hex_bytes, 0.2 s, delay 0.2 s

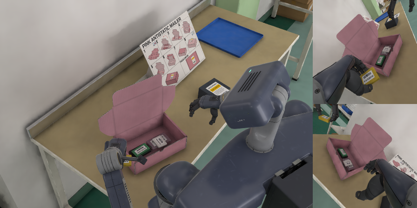R 197 1069 1025, -19 98 8, -90 -21 37, 72, tips 15 3 124, 21 91 126, 4 90 125, -12 90 122, -28 91 109. L -122 1069 816, 1 98 21, -3 21 -98, 37, tips 14 -12 124, 20 -64 126, 4 -64 125, -12 -63 121, -28 -60 109. Base. Camera 1241, 0 69 72, 100 -1 0

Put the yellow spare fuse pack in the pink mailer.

8057FE7FD8008008003EF8008008008008008008008008008008008008008008008A16548CB7657D062AC57800800800800800800800800800800800800800800800800800800
